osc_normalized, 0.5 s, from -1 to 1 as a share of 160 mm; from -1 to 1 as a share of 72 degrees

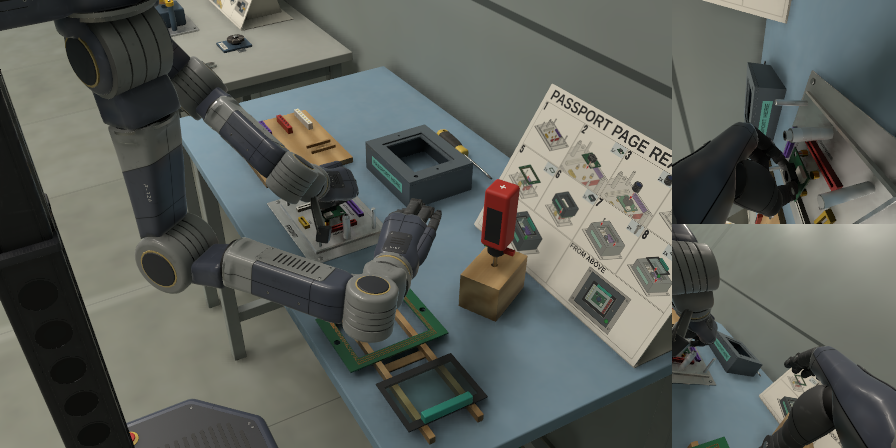R 422 -311 148, 48 48 -74, 53 52 67, 96, tips 15 -12 123, 21 106 124, 4 106 125, -13 107 122, -28 104 102. L 430 0 42, 1 65 -76, -100 1 0, 7, tips 15 -32 124, 15 -63 125, 7 -45 62, -10 -43 56, -22 -42 51. Base. Camera -20 -1079 845, 32 74 -59, 90 -43 -6

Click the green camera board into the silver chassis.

[0.000, 0.000, 0.000, 0.000, 0.000, 0.000, -1.00, 0.000, 0.000, 0.000, 0.000, 0.000, 0.000, 0.000, 0.000, 0.000, 0.000, 0.000, 0.000, 0.000, 0.000, 0.000, 0.000, 0.007, -0.072, 0.003, -0.001, 0.001, 1.00, 0.000, 0.000, 0.000, 0.000, 0.000, 0.000, 0.000, 0.000, 0.000, 0.000, 0.000, 0.000, 0.000, 0.000, 0.000, 0.000, 0.000, 0.000]
